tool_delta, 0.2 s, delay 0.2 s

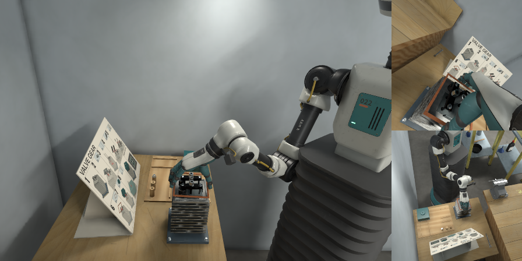R 24 512 647, -5 100 2, -100 -4 -6, 96, tips 16 -17 121, 21 110 122, 4 110 124, -13 109 121, -28 103 103. Base. Camera 698, 3 43 90, 100 -8 0

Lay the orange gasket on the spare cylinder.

R501498509497501498500t497509502i500489503m500496500r501493502
